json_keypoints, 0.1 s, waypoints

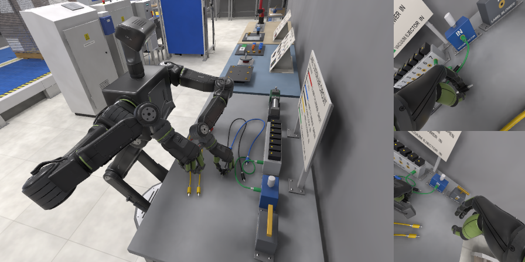R 348 -311 246, 0 0 -100, 100 -7 0, 24, tips 16 27 124, 24 66 125, 6 66 125, -10 40 66, -21 39 59. L 414 -106 25, 0 0 -100, -100 -2 0, 10, tips 15 -33 124, 24 -58 126, 6 -59 125, -10 -40 61, -21 -39 55. Base. Camera 542 -733 749, -28 74 -61, 95 30 -8
{"right": {"points": [348.2, -310.5, 365.5, 325.9, -309.1, 245.5, 370.2, -312.3, 245.5], "thumb": [15.6, 26.9, 124.4], "index": [23.6, 66.2, 125.2], "middle": [6.2, 66.4, 125.3], "ring": [-9.9, 40.2, 66.1], "little": [-21.0, 39.0, 59.3]}, "left": {"points": [414.3, -105.5, 144.9, 399.2, -105.9, 24.9, 429.7, -105.4, 24.9], "thumb": [14.7, -33.3, 124.4], "index": [24.3, -58.4, 125.7], "middle": [6.3, -59.1, 125.3], "ring": [-9.5, -39.9, 61.1], "little": [-20.7, -39.4, 54.8]}, "base": [0.0, 0.0, 0.000]}

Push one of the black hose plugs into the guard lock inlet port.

{"right": {"points": [347.8, -310.0, 365.6, 325.8, -308.6, 245.6, 370.0, -312.1, 245.6], "thumb": [15.2, 26.6, 124.4], "index": [23.6, 66.1, 125.2], "middle": [7.0, 67.1, 124.9], "ring": [-9.9, 40.2, 65.7], "little": [-21.1, 39.2, 58.9]}, "left": {"points": [413.2, -76.0, 166.8, 403.4, -76.6, 46.8, 423.4, -75.9, 46.8], "thumb": [16.7, -49.9, 119.0], "index": [22.0, -50.1, 123.0], "middle": [6.0, -52.1, 122.2], "ring": [-9.6, -40.0, 59.1], "little": [-20.0, -39.1, 54.3]}, "base": [0.0, -0.4, 0.000]}
